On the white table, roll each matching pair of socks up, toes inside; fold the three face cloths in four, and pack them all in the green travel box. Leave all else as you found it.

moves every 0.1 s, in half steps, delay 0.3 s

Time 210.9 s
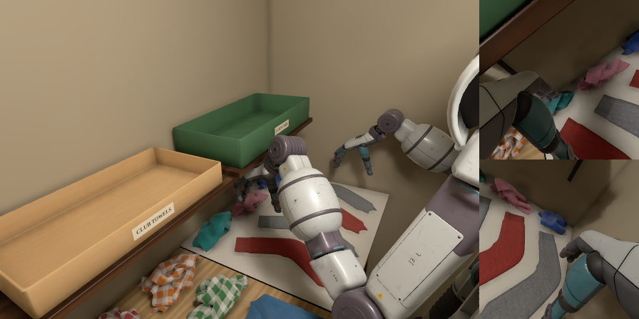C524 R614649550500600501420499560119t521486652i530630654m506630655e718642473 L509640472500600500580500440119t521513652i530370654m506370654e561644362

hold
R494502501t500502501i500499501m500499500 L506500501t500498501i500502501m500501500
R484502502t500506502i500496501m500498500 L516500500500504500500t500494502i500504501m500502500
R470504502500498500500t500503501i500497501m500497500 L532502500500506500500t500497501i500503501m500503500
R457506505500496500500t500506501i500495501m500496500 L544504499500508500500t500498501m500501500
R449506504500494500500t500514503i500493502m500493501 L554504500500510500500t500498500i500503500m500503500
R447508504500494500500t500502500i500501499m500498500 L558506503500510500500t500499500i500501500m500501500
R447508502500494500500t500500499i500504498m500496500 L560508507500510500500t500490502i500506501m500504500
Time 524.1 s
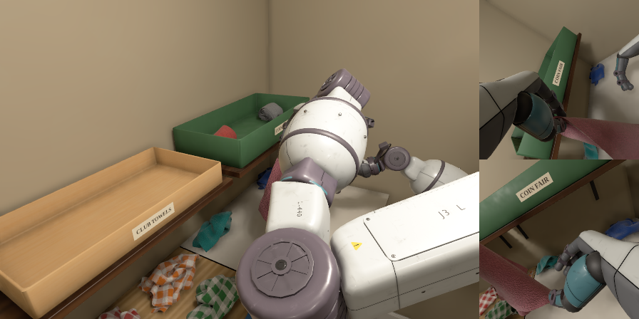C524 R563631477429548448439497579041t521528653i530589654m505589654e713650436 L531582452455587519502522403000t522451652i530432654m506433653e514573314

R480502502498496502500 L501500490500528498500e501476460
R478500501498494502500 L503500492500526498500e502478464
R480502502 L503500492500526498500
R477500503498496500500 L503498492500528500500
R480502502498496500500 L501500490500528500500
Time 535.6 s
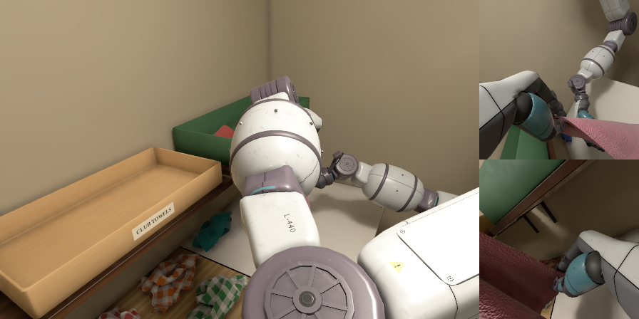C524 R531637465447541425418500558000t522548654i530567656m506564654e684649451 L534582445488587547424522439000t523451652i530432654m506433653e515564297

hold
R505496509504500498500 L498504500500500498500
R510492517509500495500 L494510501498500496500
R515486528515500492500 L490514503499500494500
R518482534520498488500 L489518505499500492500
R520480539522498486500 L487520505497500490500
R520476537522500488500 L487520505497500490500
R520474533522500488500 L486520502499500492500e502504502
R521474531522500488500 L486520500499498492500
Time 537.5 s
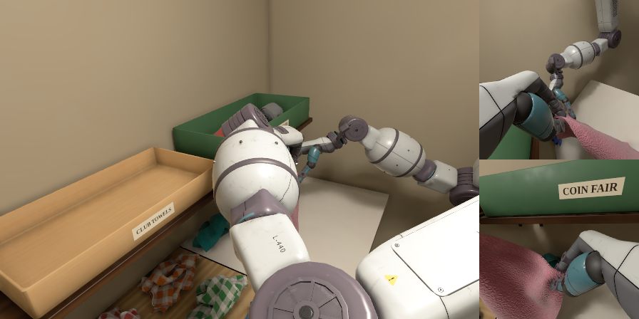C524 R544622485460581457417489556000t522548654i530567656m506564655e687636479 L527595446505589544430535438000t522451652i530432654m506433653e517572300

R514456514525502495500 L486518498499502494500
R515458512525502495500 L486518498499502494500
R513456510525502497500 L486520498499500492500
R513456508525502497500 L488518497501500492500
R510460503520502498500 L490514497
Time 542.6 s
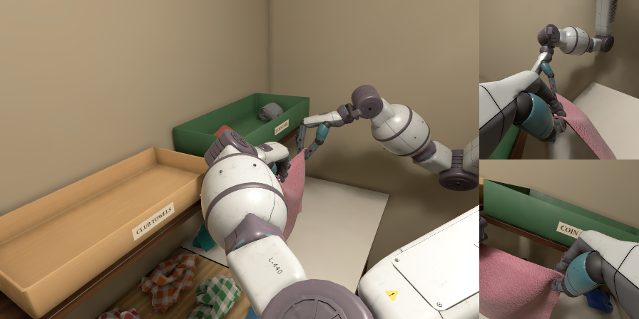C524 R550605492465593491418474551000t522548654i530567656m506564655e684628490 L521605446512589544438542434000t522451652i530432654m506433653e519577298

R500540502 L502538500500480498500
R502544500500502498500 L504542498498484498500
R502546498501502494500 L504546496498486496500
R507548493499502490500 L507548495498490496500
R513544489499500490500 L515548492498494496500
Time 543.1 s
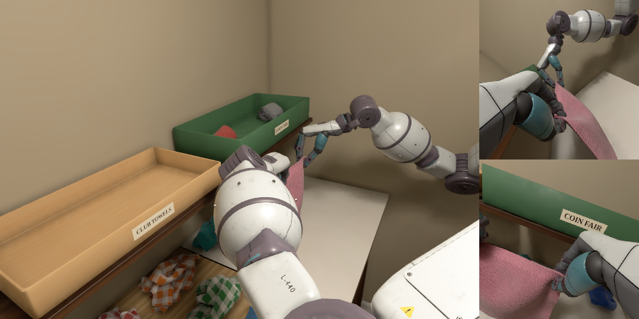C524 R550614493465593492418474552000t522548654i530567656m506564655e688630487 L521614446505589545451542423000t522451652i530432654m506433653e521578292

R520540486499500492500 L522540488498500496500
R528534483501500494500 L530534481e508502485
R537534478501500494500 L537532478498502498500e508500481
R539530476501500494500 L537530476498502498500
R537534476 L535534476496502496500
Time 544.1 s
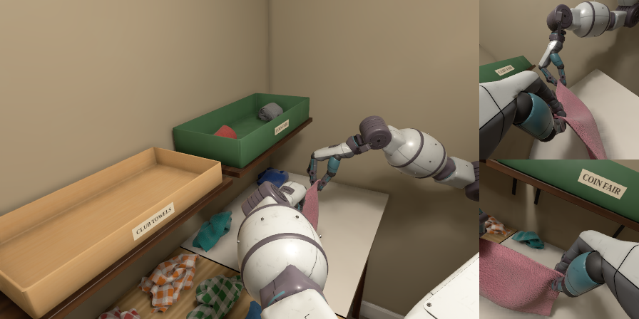C524 R563633484475597491417484553000t522548654i530567656m506564655e702634480 L534633437509590543456542421000t522451652i530432654m506433653e527583284

R535534480500500496500 L533534480500504498500
R533532480500500496500 L533534480500504498500
R533536480500500496500 L533532480498504498500e510504487
R533534480 L533534480498504498500e507502489
R533534480498500496500 L533532480498504498500
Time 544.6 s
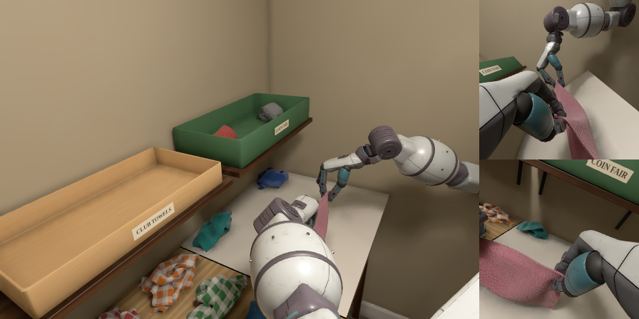C524 R571642479479597491416487553000t522548654i530567656m506564655e712635476 L542642432512590542454542422000t522451652i530432654m506433653e530586281

R535534480 L535534480498504498500
R533532480500500496500 L535532480
R533534478 L533534480498502498500
R533534478500500496500 L533534478498504498500
R533532480 L533532480
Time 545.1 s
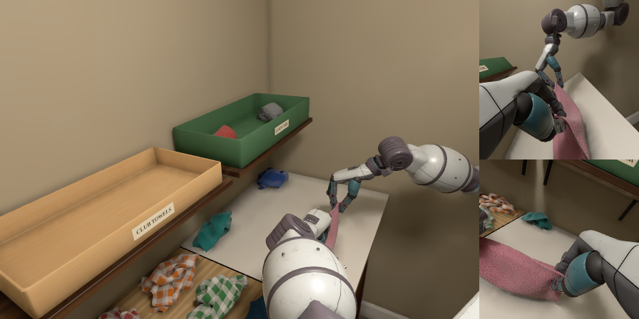C524 R580650474482598491416489553000t522548654i530567656m506564655e722635472 L550650427515590540452542423000t522451652i530432654m506433653e532587278

R532530482 L533532480
R528526483500502498500 L528526483500502498500
R522520488 L522518486
R509510493500500498500 L511510493
hold
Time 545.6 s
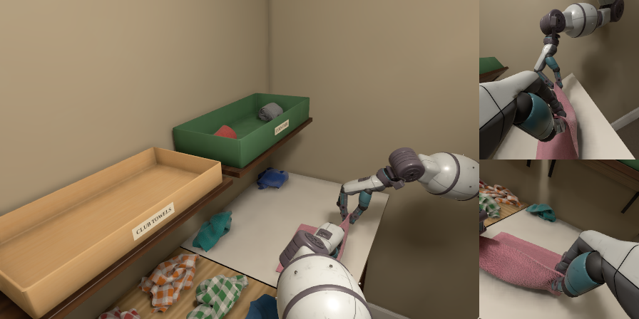C524 R588658469483598491416490553000t522548654i530567656m506564655e731635467 L558658422516590539451542424000t522451652i530432654m506433653e536590275

R500502500
hold
hold
hold
hold
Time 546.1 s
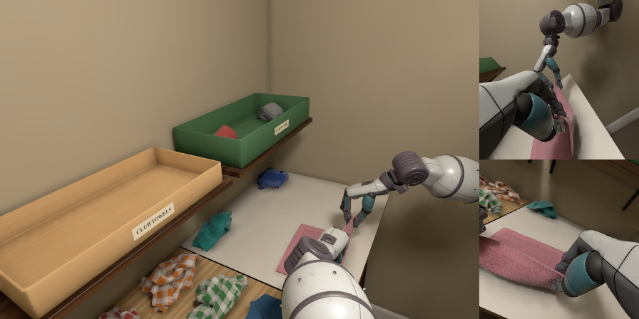C524 R589660468484598491416491553000t522548654i530567656m506564655e732635466 L560660421517590539451542424000t522451652i530432654m506433653e537590274

R491496507498500498500 L494496503498500500500
R482492514 L487492509498500498500
R471488523496500496500 L478488516496500496500
R464488528497498494500 L473490521496500496500e487500523
R460488530495498493500 L469490523496500496500e485500526
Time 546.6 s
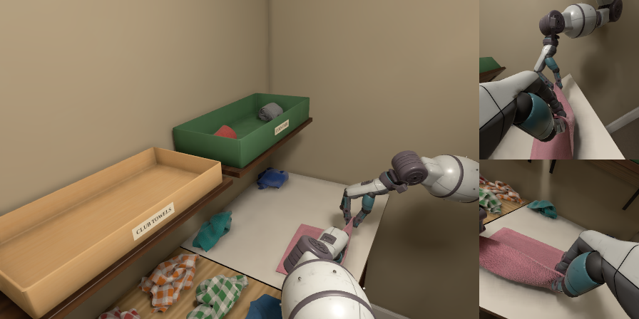C524 R588659469485598491416492553000t522548654i530567656m506564655e730635467 L559659422517591539451542424000t522451652i530432654m506433653e536590275

R460492530495498493500 L467496522496500496500e489504525
R462498528495498493500 L469500521496500496500e491510525
R460498528497496494500 L467500522498500496500e491510527
R461506526497498494500 L465506522498500496500
R459512523497498494500 L459510521498498498500
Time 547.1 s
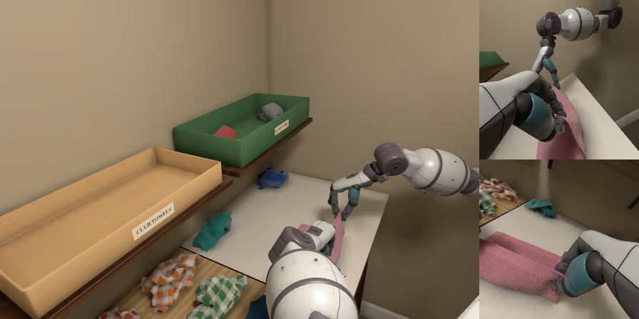C524 R579657476491599487415499552000t522548654i530567656m506564655e717635474 L551657427521591536453542423000t522451652i530432654m506433653e533591281

R457518519497496494500 L459518521498498498500
R457522519497496494500 L457524519498498498500
R459524519497496494500 L459526519498498496500
R462528518497498494500 L461528520496498496500
R464528516497496494500 L464530518
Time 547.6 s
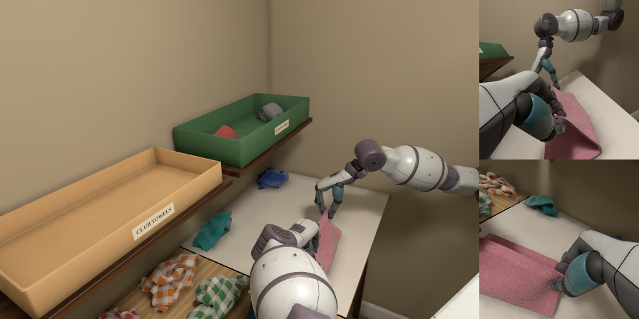C524 R569660482497599484413506550000t522548654i530567656m506564655e704636478 L542660432524591535454542422000t522451652i530432654m506433653e532595288

R464530516497496494500 L466530518498498498500
R466532518495496493500 L468532516498498498500e496514532
R468534514495496493500 L472534515496498496500
R477530511497498494500 L477530511
R483522508498498496500 L483522508498498498500
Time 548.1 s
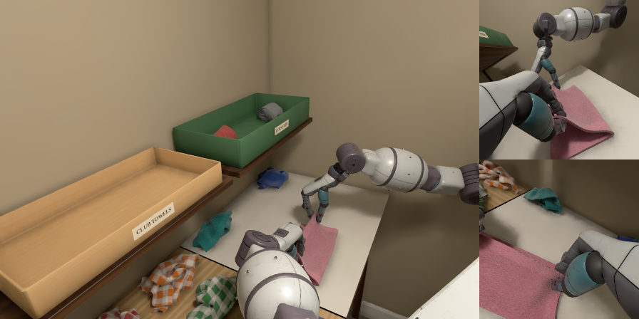C524 R560668486504598480413513547000t522548654i530567656m506564654e692635480 L533668437527590533457542420000t522451652i530432654m506433653e532600296

R492512503 L492512503
L498504502
R500498500500500500500
hold
hold
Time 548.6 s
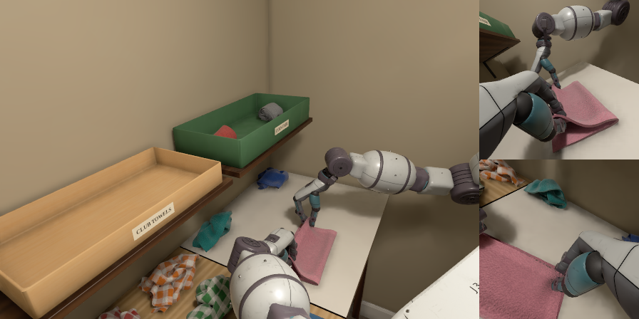C524 R556672488508597478412517545000t522548654i530567656m506564654e687635480 L530673439528590532459542419000t522451652i530432654m506433653e532603300

hold
R498506502502500500500 L496502502
R493510505504500498500 L492506503
R491514505 L490508503
R489512505502500498500 L490510503500502498500
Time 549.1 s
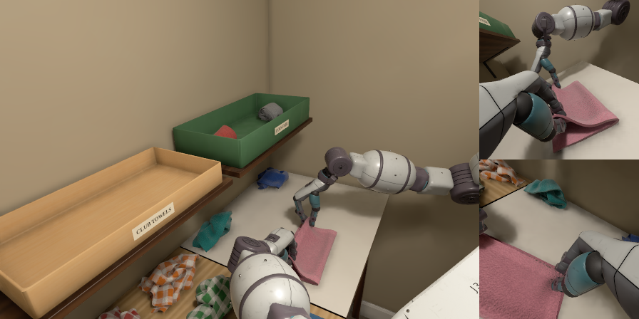C524 R556673488508597478412517545000t522548654i530567656m506564654e687635480 L529673439528590532459542419000t522451652i530432654m506433653e532603300

R489514505504500498500 L490508503
R491514505 L491508505
R496508504
R498502502
hold
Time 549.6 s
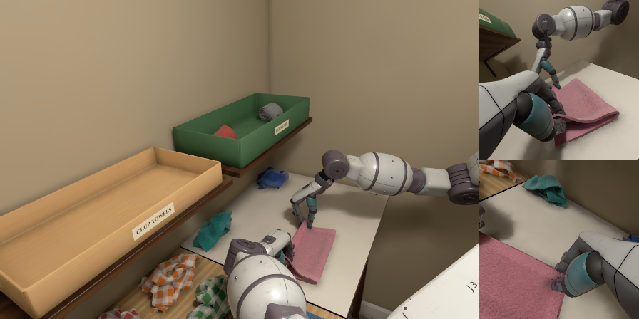C524 R554676490510598481413517546000t522548654i530567656m506564654e684635480 L527675440529590532458542420000t522451652i530432654m506433653e533604303

hold
L500502500
hold
Lt500493498i499508498
Rt500512496i499490497m500498499 L500498500498500502500t500494498i499507498
R498500500502498500500t500507498i500494498m500500499 L500498498496498504500t500495498i499506498m500499500
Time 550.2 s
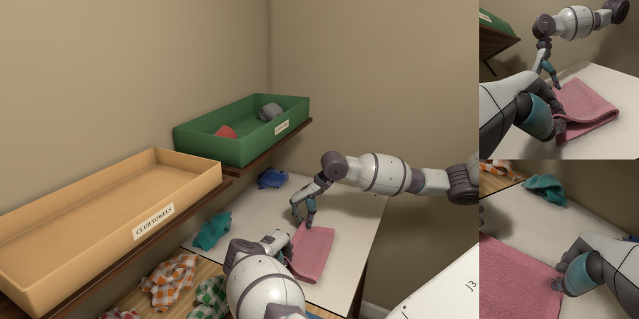C524 R553676490509598481413517546000t522548654i530567656m506564654e684635480 L527675440529590532458542420000t522451652i530432654m506433653e533604303

R496500502t499500499i500502499m500505500 L498498498495498505500t500497499i500503498m500498501
R494500501504500502500t500504498i500498498m500502500 L498500496493498505500t500501500i500499499m500497501
R494498501t500500499i499501498m500505501 L498498496493500505500t500507501i500493500m500493501
R494496501504500502500t500501499i499498498m500502500 L498498496491500507500t500505501i500496500m500496501
R496496504t500497499i499502498m500504500 L497498494491500507500t500508501i500493501m500494501
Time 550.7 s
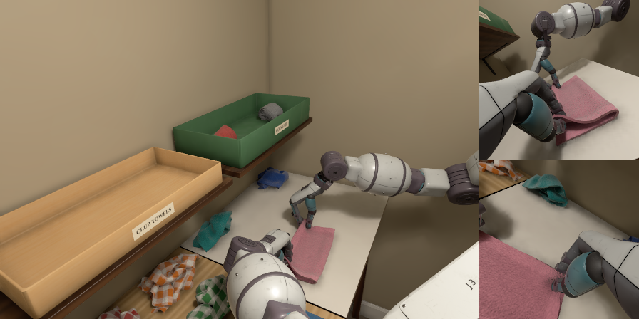C524 R553676490510598482412517545000t522548654i530569656m505566654e684635480 L526675439527592530458539418000t521451652i530432654m506432653e531603303

R496496504502498502500t500498500i500501499m500501500 L497498494493498507500t500503501i500497501m500498501
R496496504502500502500t500494499i500504499m500504500 L499498494493498505500t500505500i500495500m500495500
R496494504504500502500t500496500i500503500 L500496496493500505500t500501500i500499500m500499500e488480499
R496492504504500504500t500494500i500506501m500506500 L496496496493500505500t500504500i500496500m500496500
R496492504t500497501i500503501m500504500 L499498494493500505500t500501500i500499500m500499500
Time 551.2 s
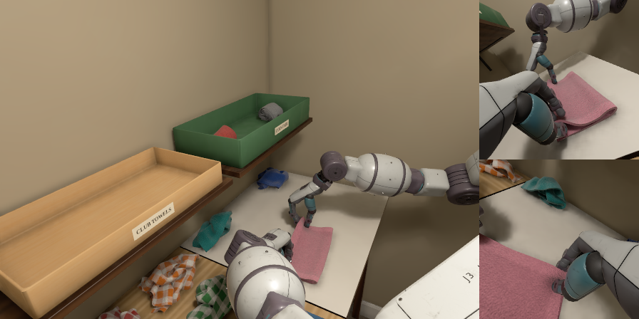C524 R552676491508599485412514545004t521546653i529570654m505570655e684635480 L526675438521595524457531415014t521459653i530425655m506425655e529599302

R496494504502500502500t500495501i500505501m500506500 L499500492493500505500t500504500i500496500m500496500
R496492504504500502500t500498500i500502500m500502500 L501498492493500505500t500501500i500499500m500499500
R496490504504500504500t500496500i500505500m500505500 L499496492493498505500t500504500i500496500m500496500
R496490502504500504500t500499500i500501500m500501500 L499496494493500505500t501501500i500499500m500499500
R498492502t500496500i500504500m500504500 L499496494496500504500t501505500i500496500m500496500
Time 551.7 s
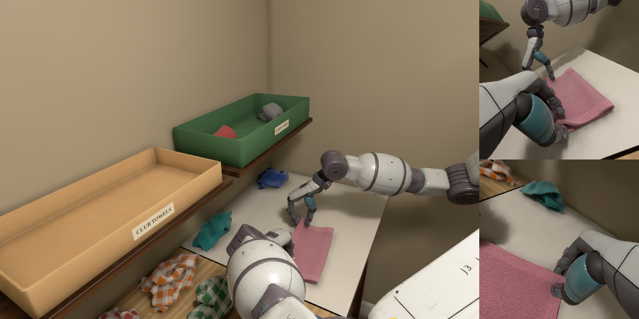C524 R550674492505599487412511545018t521539653i529577654m505577654e684635480 L525674436517597519455524414022t521463653i530421655m506421655e527595301

R498494502502500502500t501494500i500506500m500506500 Lt500507500i500494500m500493500
Rt501491500i500509500m500509500 L500500496498500502500t500508500i500492500m500492500
hold
Li500497500
hold
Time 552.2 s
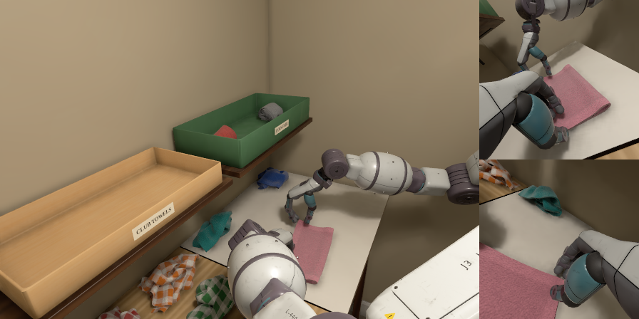C524 R549672493502599489411507546029t521534653i530583654m505583654e684635480 L525674434514598515455520413034t521469653i530415655m506415655e526593301

Rt500499500
hold
R500498500 Lt500501500m500499500
R502484504506504503500 L506496501498500502500
R505470511511508505500 L514490502497498506500i500499500
R510458521517514506500 L524484505495498507500t500502500i500498500m500498500
R514456532519518506500 L530486504493498509500m500499500
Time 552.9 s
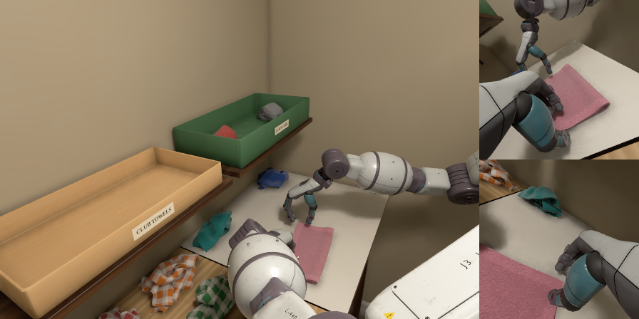C524 R549671493502599490411507546040t522528653i530588654m505589654e684635480 L525674434513598514455519413042t521473653i530411655m506410655e525592301

R517462542519522506500 L532492506493500507500t500502500m500498500
R522472553520522504500 L530498506495500505500i500499500e491488507
R527482562518522502500 L527502507496500504500t500502500i500499500
R532484570518522504500 L527502507496500504500
R539488579514524504500e529492511 L525508507498500504500i500499500m500499500
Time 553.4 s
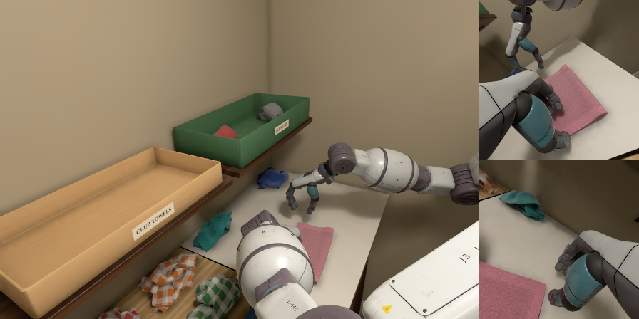C524 R552662501496600505419494558040t522528653i530588654m505589654e688636480 L531671435507599509455511411046t521475653i530409655m506408655e523589301

R544492584512524501500 L525510507498500504500
R539494579510520501500 L520512504
R529500560506514501500 L513510506
R516502534504508500500 L506508503
R507498513
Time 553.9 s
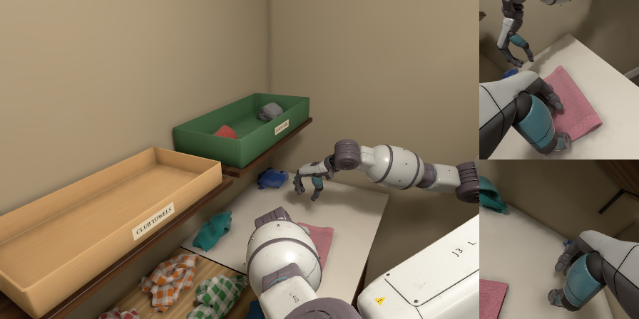C524 R561658520496598518432484572040t522528653i530588654m505589654e694634482 L537673437503600507455507411049t521477653i530407655m506407655e523589304

hold
hold
hold
hold
hold
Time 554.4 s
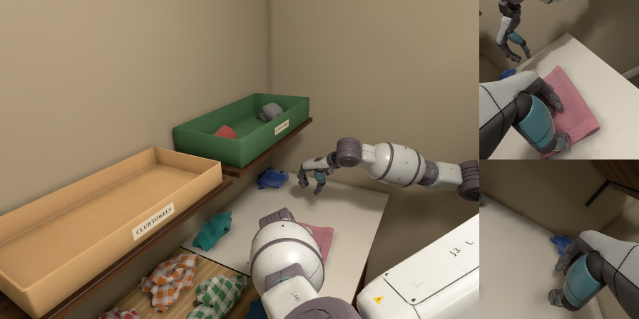C524 R565658526496598520436483574040t522528653i530588654m505589654e696634482 L539674437503600506455507411049t521477653i530407655m506407655e523590304

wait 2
R500502500 L500504500498500500500
L500508500
L500512500498500502500
L500512500496500502500
L500512500496500502500
L500510500
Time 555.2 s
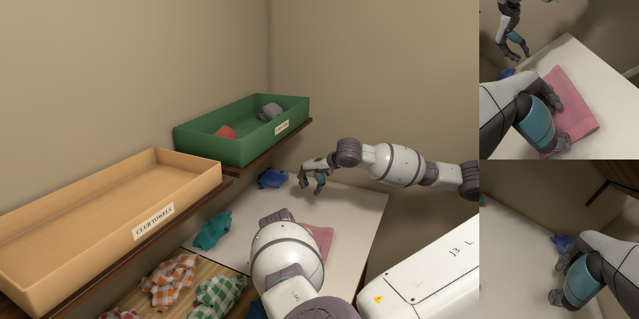C524 R565658526497598520435483574040t522528653i530588654m505589654e696634482 L539675437503600505455506411049t521477653i530407655m506407655e523590305

L500506498498500502500
hold
hold
L500502500
hold
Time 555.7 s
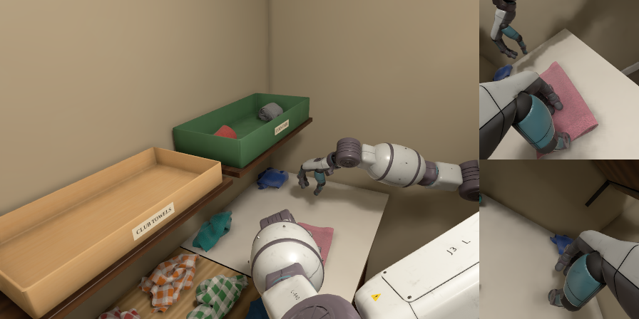C524 R565658526497598520435483574040t522528653i530588654m505589654e696634482 L538677437502600503455503411049t521477653i530407655m506407655e523591306

L500502500t501501501
L500504500
Lt501501500m500500499
L500504500
hold
L500504500
L500504500
L500506500
Lm500501501
Li500499500
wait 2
Lt500499500i500501500
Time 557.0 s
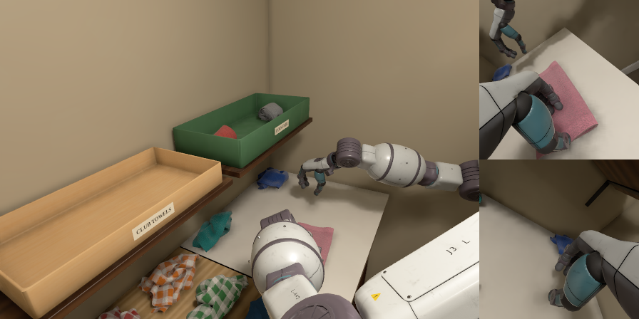C524 R565658526497598520435483574040t522528653i530588654m505589654e696634482 L538678437502600503455503411049t521477653i530407655m506407655e523591306

L502504500t500495500i500504500m500502500
L502504502t501490499i500507499m500503499
L502506504t501488499i500508499m500505499
L502506504t501489498i500508498m500505499
L504504504t500492499i500506499m500504500
Lt500494499i500505499m500504500
L504504502i500504500m500503500
L502504504t500496500i500504500m500503500
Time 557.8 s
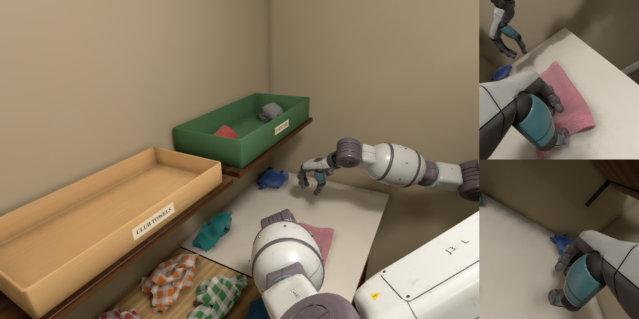C524 R565658526497598520435483574040t522528653i530588654m505589654e696634482 L539678438502600503455503411032t522466652i530415653m506412653e523591307

L504504504t500496500i500504500m500503500
L502504504t500496499i500504499m500503500
L502506502t500496499i500504499m500503500
L502506502t500496499i500504499m500503500
L502504502
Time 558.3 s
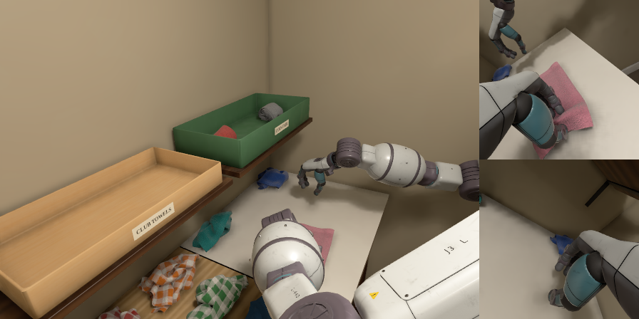C524 R565658526497598520435482574040t522528653i530588654m505589654e696634482 L539678439502600503455503411021t522460652i530421653m506418653e523592308

L502504504m500502500
L502506504t500496499i500503500
L502506504i500504500m500501500
L502506502m500501500
L502504504t501495499
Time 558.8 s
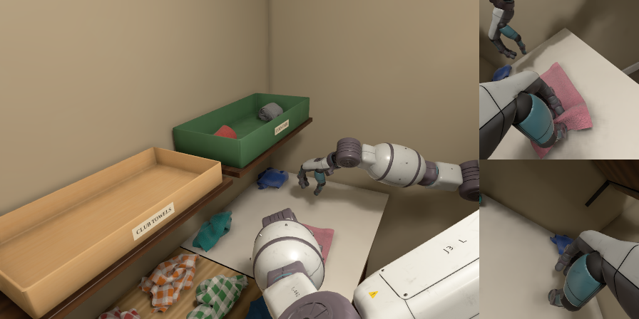C524 R565658526497598520435483574040t522528653i530588654m505589654e696634482 L540678439502600503455503411016t522459651i530423653m506421653e523592309

L504506504i500503499m500501500
L504506504
Li500503499
L502504504
L502504504
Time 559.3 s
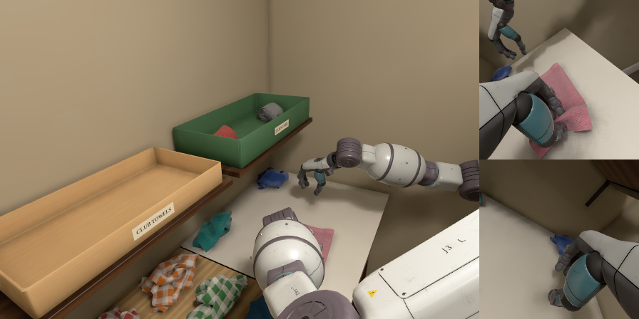C524 R565658526497598520435483574040t522528653i530588654m505589654e696634482 L540678440502600503455503411014t522458651i530425653m506423652e523593309

L502506504
L502506502t500494499
hold
Lm500500501
Li499504500m500501501
